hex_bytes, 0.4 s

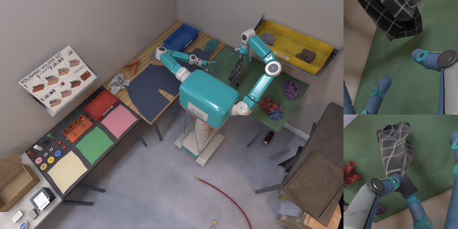R 453 1164 1067, 1 100 0, 50 0 87, 0, tips 0 -6 125, 75 0 122, 0 6 124, -76 0 122. L 276 1388 1158, 90 27 -34, -36 1 -93, 40, tips 0 26 123, 96 0 109, 0 -27 124, -90 0 114. Base. Camera 2350, -7 89 45, 100 8 0

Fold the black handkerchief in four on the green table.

8077FD7A880B8009CBFFF8008008008008008008008008008008008008118678838188E87F6AF2800800800800800800800800800800800800800800800
